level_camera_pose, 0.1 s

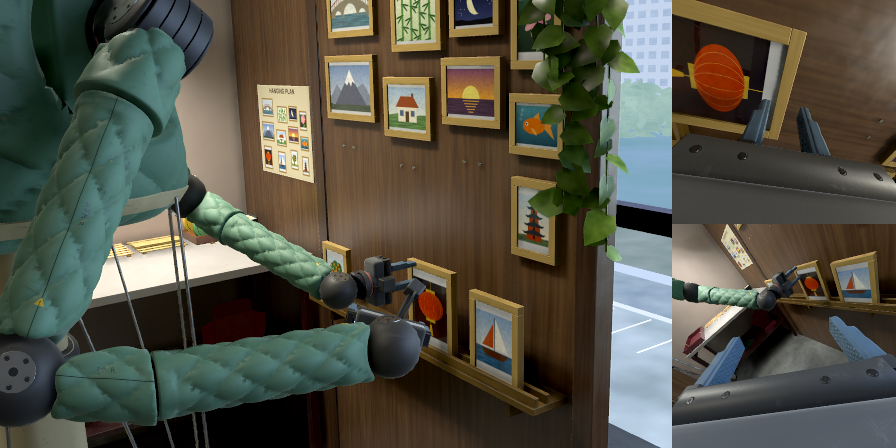R 65 459 1225, 3 16 99, 95 30 -8, 110. L 157 545 1769, 86 0 51, 0 -100 0, 36. Base. Camera 765, -1 23 97, 100 5 0
R516615556503516599595530492110 L539636692586500551500400500036 B500500500

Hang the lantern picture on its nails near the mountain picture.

L545636696
